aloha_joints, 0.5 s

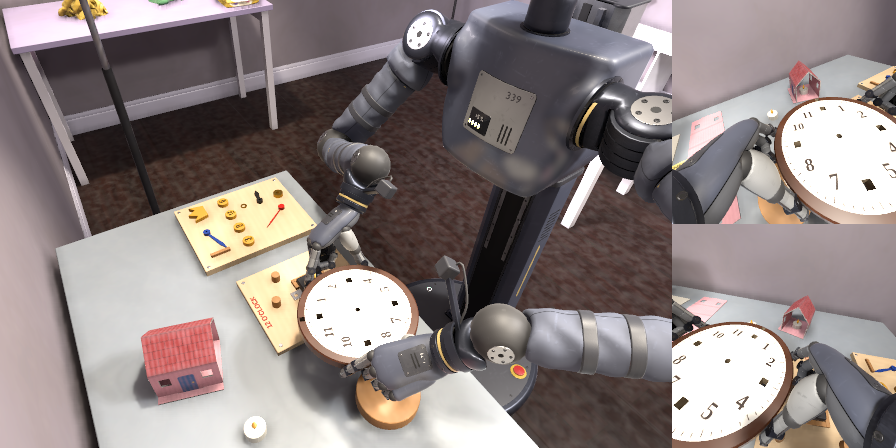R joints 30 23 -53 125 10 -89 85, 468 -7 89, 11 45 -89, 97 -24 0, 74, tips 13 -15 122, 15 105 124, 6 43 75, -10 40 66, -21 39 60. L joints 72 64 -90 112 70 -33 50, 509 169 89, -12 -45 -89, -97 24 1, 75, tips 14 15 122, 15 -107 123, 6 -44 74, -10 -40 66, -22 -39 59. Torso joints 654. Base. Camera 786 428 726, -43 -60 -68, -82 57 1
[1.252, 1.116, -1.579, 1.963, 1.222, -0.583, 0.864, 0.78, 0.014, 0.015, 0.122, 0.015, -0.107, 0.123, 0.006, -0.044, 0.074, -0.010, -0.040, 0.066, -0.022, -0.039, 0.059, 0.528, 0.403, -0.919, 2.184, 0.169, -1.546, 1.488, 0.77, 0.013, -0.015, 0.122, 0.015, 0.105, 0.124, 0.006, 0.043, 0.075, -0.010, 0.040, 0.066, -0.021, 0.039, 0.060, 0.654, 0.000, 0.000, 0.000]

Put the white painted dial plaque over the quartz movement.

[1.080, 0.821, -1.453, 2.190, 0.525, -1.055, 1.716, 0.62, 0.022, 0.008, 0.124, 0.018, -0.103, 0.125, 0.006, -0.044, 0.074, -0.010, -0.040, 0.066, -0.021, -0.040, 0.059, 0.484, 0.846, -0.712, 2.187, 0.700, -1.113, 1.122, 0.62, 0.023, -0.006, 0.125, 0.019, 0.094, 0.127, 0.007, 0.044, 0.074, -0.010, 0.040, 0.067, -0.021, 0.039, 0.060, 0.653, 0.000, 0.000, 0.000]
